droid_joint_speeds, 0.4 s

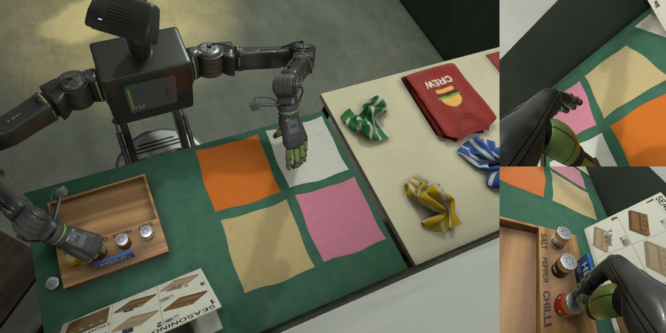R joints 96 67 -89 94 111 -63 -30, 497 -288 99, 1 0 -100, 58 82 1, 0, tips 14 46 122, 22 47 124, 6 47 124, -10 43 56, -22 42 51. L joints 102 75 -70 118 83 -89 41, 427 331 206, 0 0 -100, -100 0 0, 96, tips 15 12 123, 21 -106 124, 4 -106 125, -13 -107 122, -28 -104 102. Torso joints 281. Base. Camera 862 -83 1216, -37 26 -89, 37 92 11

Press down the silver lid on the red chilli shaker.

[0.10, -0.02, 0.07, -0.01, 0.02, -0.14, 0.07, 1.00, -0.003, 0.000, 0.000, -0.002, -0.004, -0.002, 0.000, 0.000, 0.000, 0.000, 0.000, 0.000, 0.000, 0.000, 0.000, 0.00, 0.02, 0.00, 0.01, 0.01, 0.01, -0.01, 0.00, 0.000, 0.000, 0.000, 0.000, 0.000, 0.000, 0.000, 0.000, 0.000, 0.000, 0.000, 0.000, 0.000, 0.000, 0.000, 0.001, 0.000, 0.000, 0.000]
